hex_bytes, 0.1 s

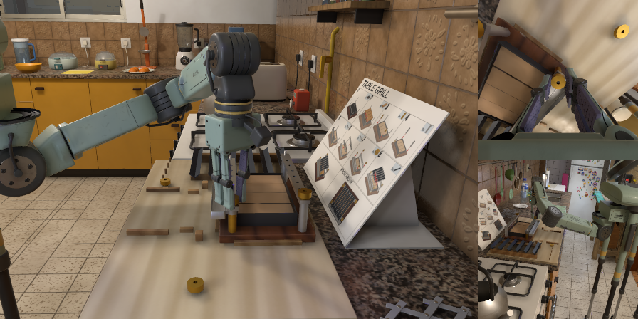R -8 299 646, 0 100 -1, -78 0 -63, 24. Base. Camera 401, 0 34 94, 100 -1 0

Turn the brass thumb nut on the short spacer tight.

800800800800800800B7F800800800
